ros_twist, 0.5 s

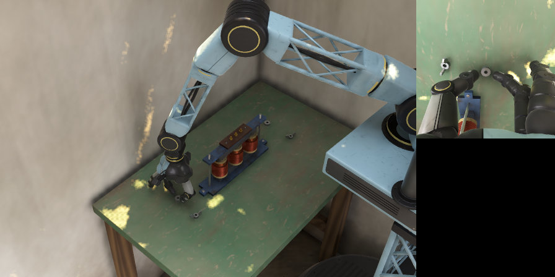R 602 401 835, 0 0 -100, 100 7 0, 27, tips 0 -26 175, 30 100 174, 0 25 178, -30 98 175. Camera -344 1143 2269, 52 -49 -70, -69 -72 -1

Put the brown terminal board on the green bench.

twist: {linear: {x: -0.001, y: 0.000, z: 0.061}, angular: {x: 0.00, y: 0.00, z: 0.00}}
gripper: {position: 0.037}
thumb: {thumb_x: 0.000, thumb_y: 0.000, thumb_z: 0.000}
index: {index_x: 0.000, index_y: 0.032, index_z: -0.026}
middle: {middle_x: 0.000, middle_y: 0.000, middle_z: 0.000}
ring: {ring_x: 0.000, ring_y: 0.037, ring_z: -0.025}
